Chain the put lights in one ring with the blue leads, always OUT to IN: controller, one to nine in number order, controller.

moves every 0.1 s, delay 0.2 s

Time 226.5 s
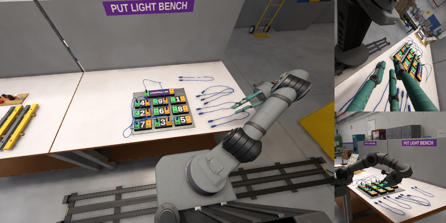C555 R597638355418550472452414486029e616581338 E492555

hold
hold
hold
R500507500
R499516500500500501500
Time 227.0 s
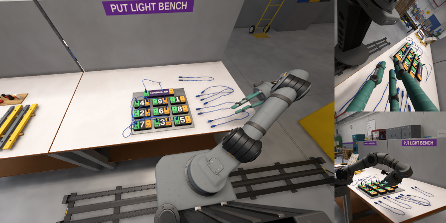C555 R598637355418550472452414486029e616581339 E492555

R498530500500500503500
R498542499500500504500
R498548499500500503500
R498546500500501503500
R499534500500501502500
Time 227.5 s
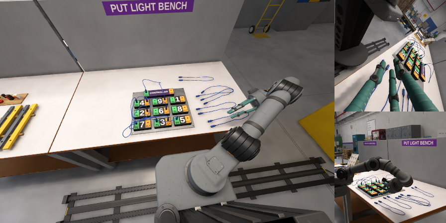C555 R596655355416546472456411486029e619593342 E492555

R500521500
R500510501
hold
hold
R501499500500500500500
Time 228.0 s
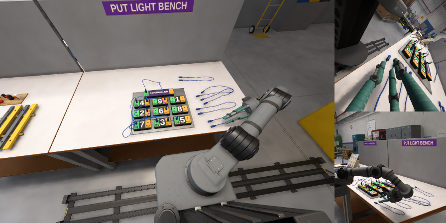C555 R596666355414544472458410487029e621602343 E492555

hold
hold
R492502497
R482506493500501500500
R471510489
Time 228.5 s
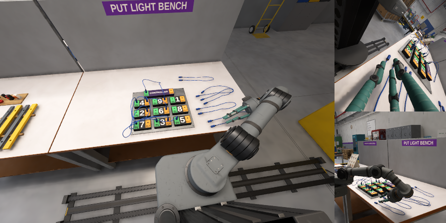C555 R595666355414544472458410487029e620601343 E492555

R465513487500501500500
R471513490500501500500
R482511494
R492508497
R496505498
